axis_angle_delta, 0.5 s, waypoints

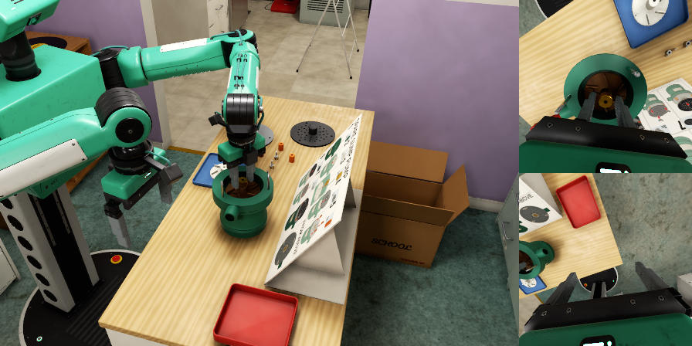R 585 -218 319, 1 0 -100, 0 -100 0, 110. L 593 125 156, 0 0 -100, 44 90 0, 36. Base. Camera 1014 -631 873, -34 70 -63, 90 45 1

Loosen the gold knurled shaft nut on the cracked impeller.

right position: 0.0 -0.1 0.0; rotation: -0.41 0.91 -0.01 0.4
left position: 0.0 -0.1 0.0; rotation: 0.00 0.01 -1.00 20.4; gripper: 0.0
base: 0.0 0.0 0.0
